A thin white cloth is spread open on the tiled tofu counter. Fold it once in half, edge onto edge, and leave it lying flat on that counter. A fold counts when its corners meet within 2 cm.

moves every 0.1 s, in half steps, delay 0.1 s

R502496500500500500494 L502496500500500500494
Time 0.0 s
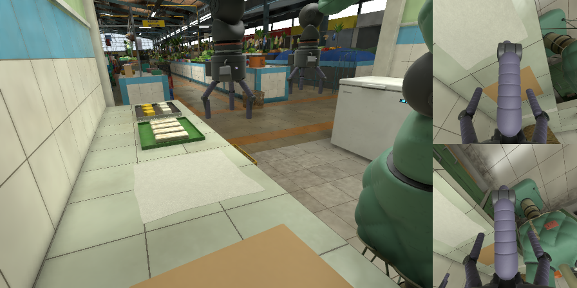C521 R578535461500600500594500535102e649439424 L507536393500600500594500535102e557427339

R492502485500500502500 L492502494499500502500
R479510466499500504488 L473510484497500505488
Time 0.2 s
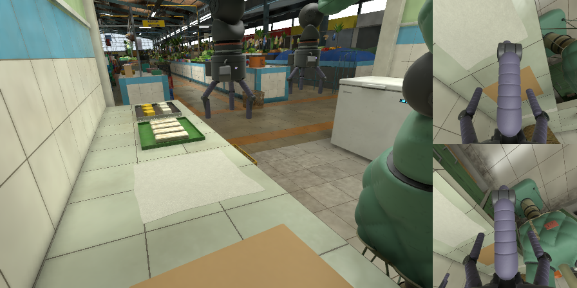C521 R578535461500600500594500535100e649439423 L507536393500600500594500535102e557427339

R461520440498500507500 L452520473496500509500
R444526421496500509494 L434528467497500513483
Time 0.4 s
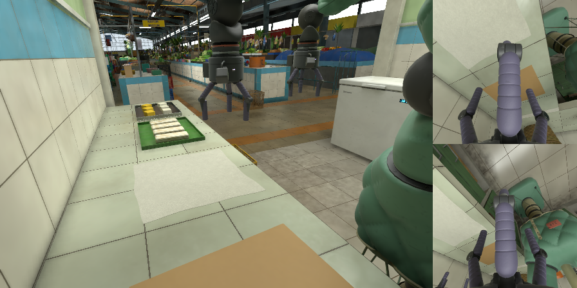C521 R574537456498600499594502535090e648440422 L503538391498600499594503535093e555428340

R435534409497498511500 L425534463496498515500
R432536406495498512493 L423538461496498515494
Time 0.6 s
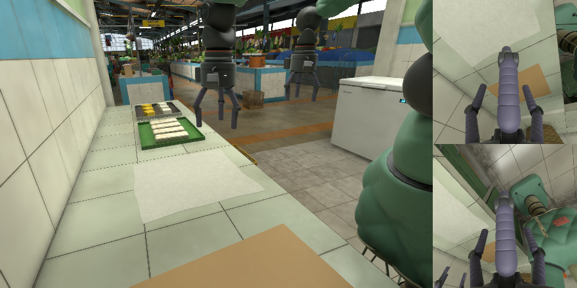C521 R570539450496600498594504535085e646440421 L498541389495600498593506535085e554428341

R434538405495498512500 L423540461494498516500
R434540407495500512493 L423540461494500516493
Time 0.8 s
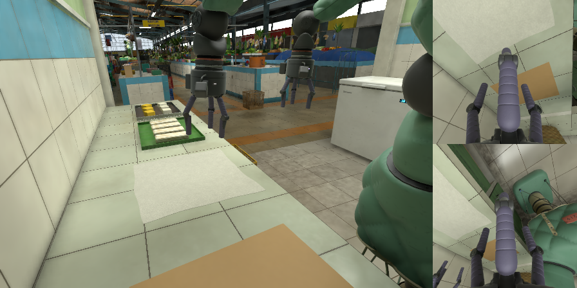C521 R564543442493600497593508536079e642441418 L491544385490599496593510536079e551430342

R434544407495500514500 L425544461494500516500
R434546409495500514494 L427548462494500518493
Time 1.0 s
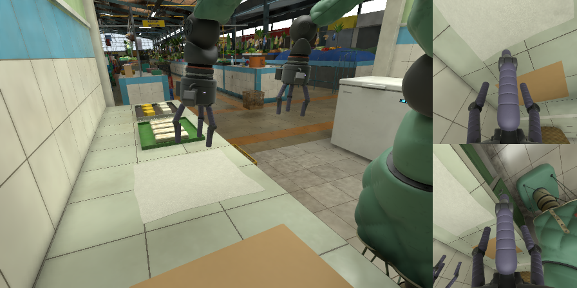C521 R556548432489599495593512536073e636443415 L482550381485599494592516535073e545433344

R436550408495498514500 L427550464494500518500
R437552410495498514500 L430552466494498518500
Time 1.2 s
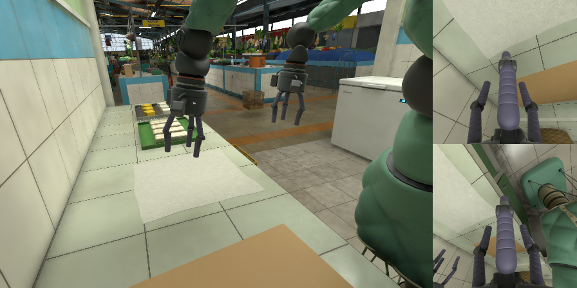C521 R550553424485599494592516536067e631445412 L475554378480598492591521535067e541436345

R437558412495500514500 L432556465494498516500
R438562416495500514500 L436562466494498516500
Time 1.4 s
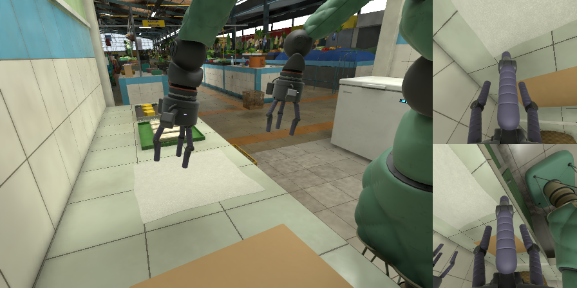C521 R544558416481598493591520536067e626447409 L469560375476597490590526535067e537440347

R444570421495500512500 L441566469494500516500
R447576426497498511500 L446572474496500517500
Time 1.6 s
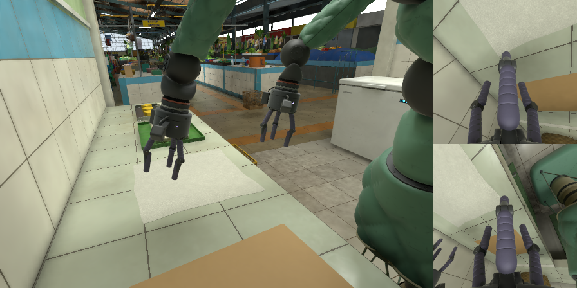C521 R540563410479597492591523536067e624449408 L464564373473596489589530535067e534442347

R456574439497498511500 L456566480496500516500
R468564454497500511500 L470556485497500513500
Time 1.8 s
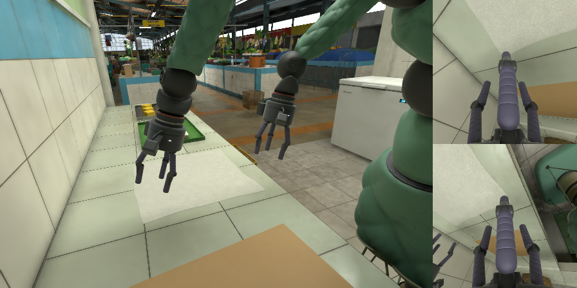C521 R534572403476597490590526536067e616456404 L458573370467594487587535534067e528449349

R481542472 L484536492
R493520487
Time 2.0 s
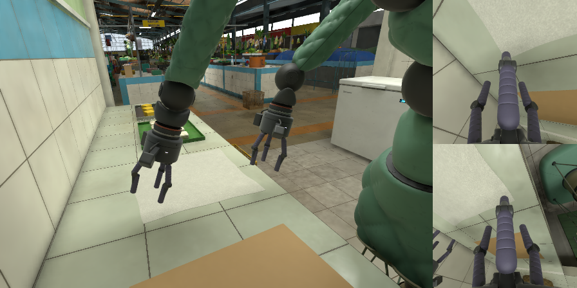C521 R532576400474596490589528535067e614457403 L456576369465593486586537534067e527451349

hold
L502496500499500502500
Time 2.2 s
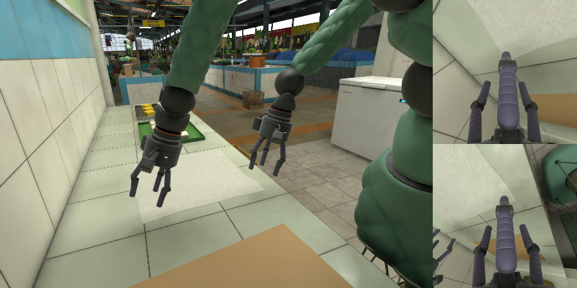C521 R531577399473596489589529535067e613459403 L456578369464592486586538534067e525453350

hold
hold
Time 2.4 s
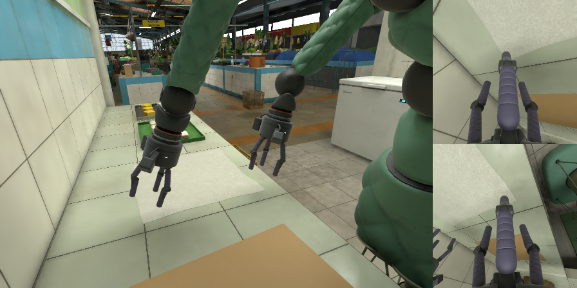C521 R531577399473596489589530535067e613459403 L456578369464592486586539534067e525453350

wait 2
L503496497
R504494499 L505494497
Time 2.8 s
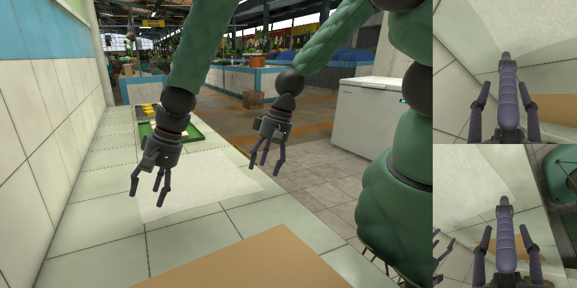C521 R531577399473596489589530535067e613459403 L456578369464592485586539534067e525453350

R506492499 L505492497
hold
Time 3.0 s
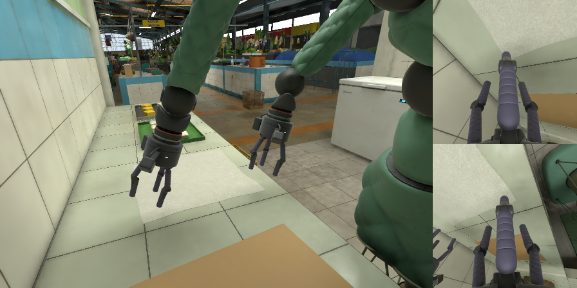C521 R531577399473596489589530535067e613459403 L456577369464592485586539534067e526452350

R503496497
hold
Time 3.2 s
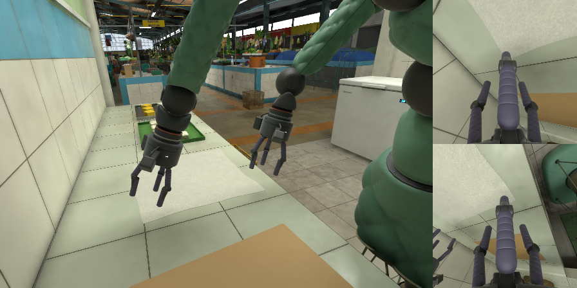C521 R532577399473596489589530535067e613459403 L456577369464592485586539534067e526452350

hold
R493510498500500500461 L493510496500500500461
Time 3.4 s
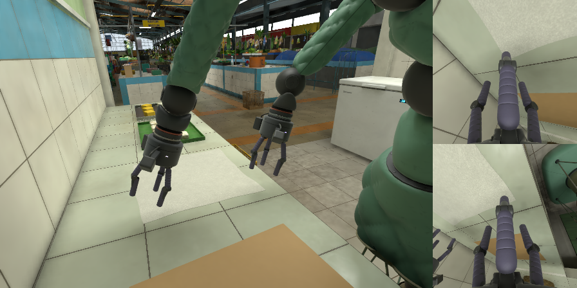C521 R532577399473596489589530535067e613459403 L456577369464592485586539534067e526452350

R486528495 L482526494
R482548494 L475548492
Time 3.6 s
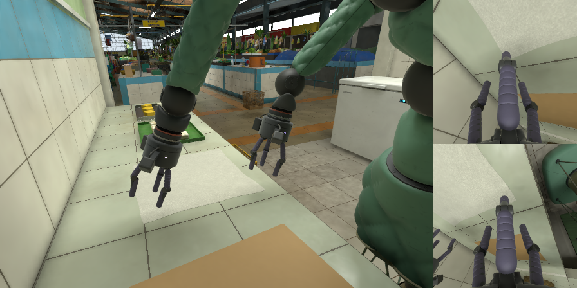C521 R531578399472596489589530535067e612459403 L455578369464592485586539534067e525453350

R482560494 L476558494
R488556495 L484556494
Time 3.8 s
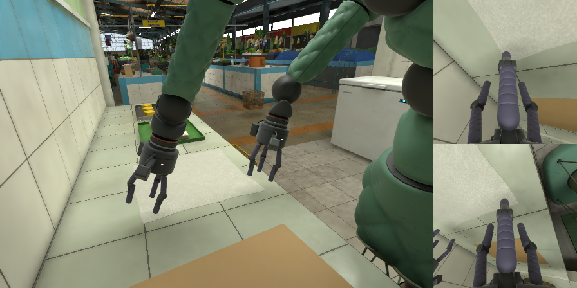C521 R528585398473596489589529535040e608465403 L452585368464592485586539534060e521458351

R495546495 L491544496
R500536498 L498536499
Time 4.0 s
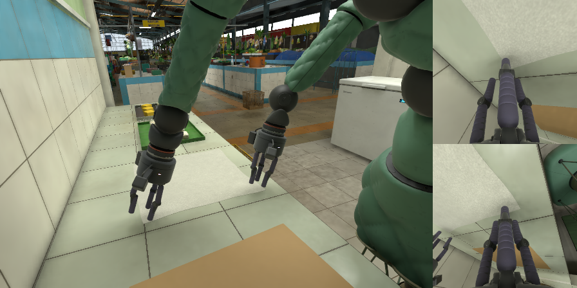C521 R527590398473596489589529535028e606469403 L451590368464592485586539534029e519462351

R502532500 L501530498
R502522500 L502520500
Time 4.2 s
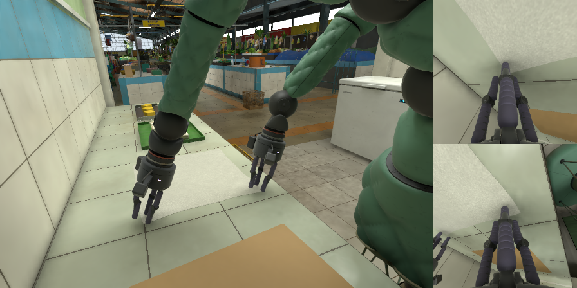C521 R527592398473596489589529535028e606470403 L451592368464592485586539534028e518463352

hold
R503508497
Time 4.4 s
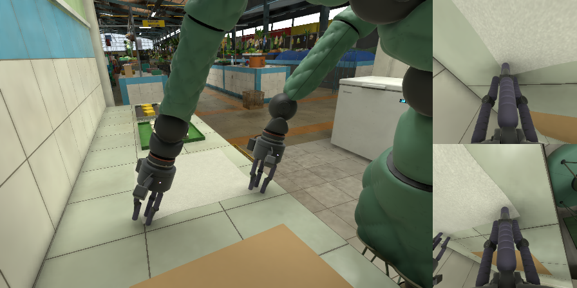C521 R527593398472595489589530535028e605471403 L450593368463592486585539534028e517465352

hold
hold
R504506499498498500493 L504506501500500500493
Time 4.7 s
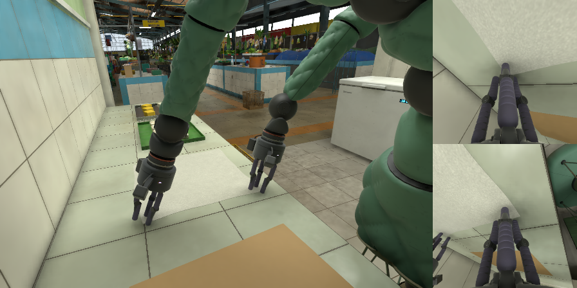C521 R527593398472596490589530535028e605472403 L450593368463592486585539534028e517465352

R503504503498498500484 L505504505500500500485
R502504508 L506506509
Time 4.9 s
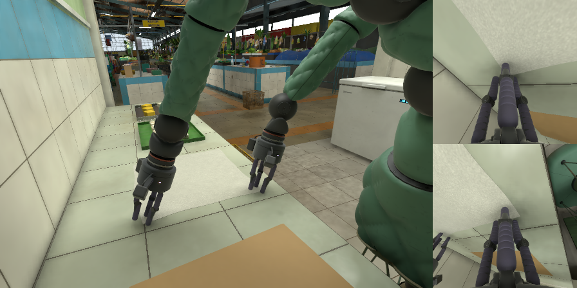C521 R527593398472595489589530535028e605472403 L450593368463592486585539534028e517465352

R502506510500500500479 L507506513500500498481
R501506512 L505504513
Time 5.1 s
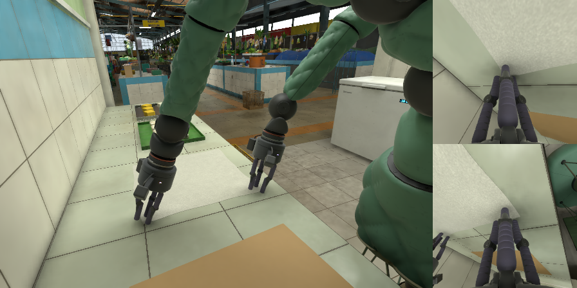C521 R527593399472595489589530535025e605472404 L451593369463592486585539534010e517466353

R502506510 L507504511500500500500
R503502505
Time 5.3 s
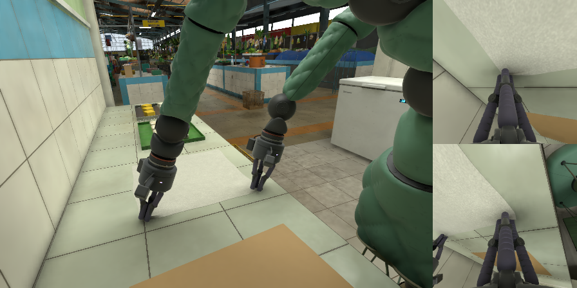C521 R527594400472595489589530535006e605472404 L451593370464592486586539534005e517466353

L507504504
hold
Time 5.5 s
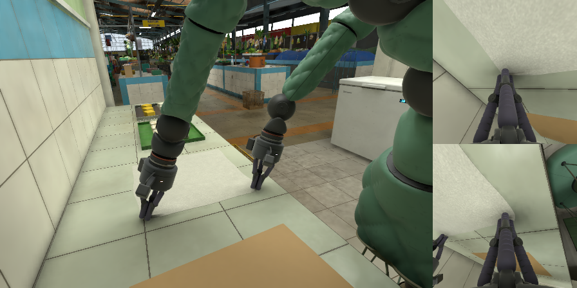C521 R527594401472595489589530535005e605472405 L451593370463592486585539534005e517466353

R504504499500500498495 L504504501500500498495
hold
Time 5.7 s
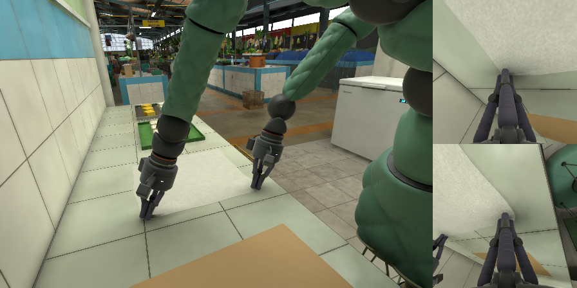C521 R527594401472595489589530535005e605472405 L451593371463592486585539534005e517466353

hold
hold
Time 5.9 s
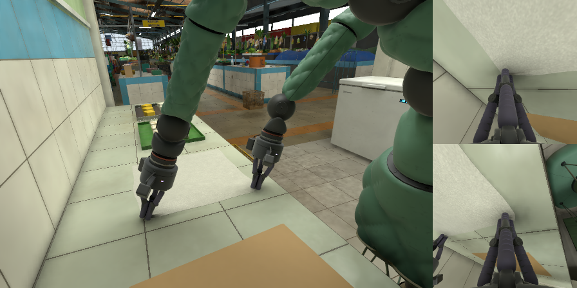C521 R527594401472595489589530535005e605473405 L451593371464592486585539534004e517466353

hold
hold
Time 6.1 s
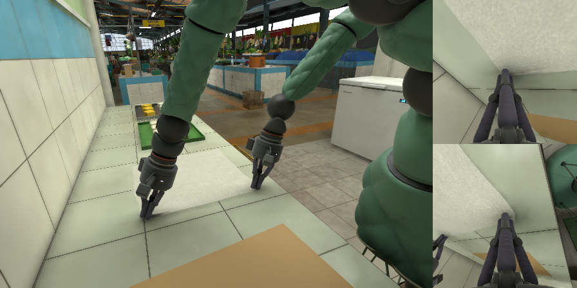C521 R527594401472595489589530535004e605473405 L451594371464592486585539534003e517466353

R505500497 L506500499
R509488487 L510488489
R515476476 L515476476
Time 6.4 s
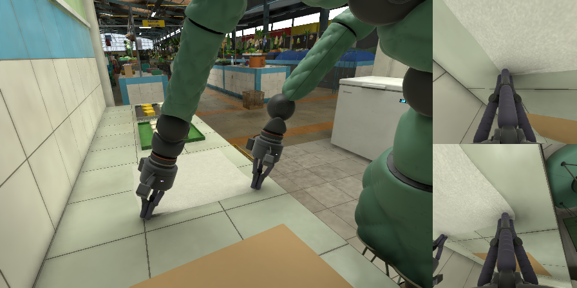C521 R527593400473596489589530535004e605472404 L451593370464592486586539534003e517465353

R521468458 L521468458
R526468444 L526466446
